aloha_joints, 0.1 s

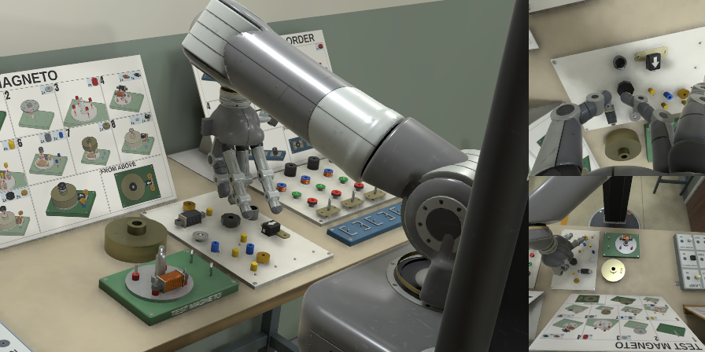R joints -14 71 -63 76 36 87 118, 670 -217 63, -6 1 -100, -97 25 6, 14, tips 0 -21 175, 30 123 159, 0 16 176, -30 123 158. Torso joints 788. Camera -412 871 778, 62 -68 -40, -70 -71 11
[-0.247, 1.242, -1.103, 1.320, 0.620, 1.518, 2.052, 0.09, 0.000, -0.021, 0.175, 0.030, 0.123, 0.159, 0.000, 0.016, 0.176, -0.030, 0.123, 0.158, 0.788]

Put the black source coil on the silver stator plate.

[-0.220, 1.290, -1.106, 1.197, 0.619, 1.579, 2.174, 0.13, 0.000, -0.022, 0.176, 0.030, 0.126, 0.156, 0.000, 0.020, 0.178, -0.030, 0.125, 0.156, 0.788]
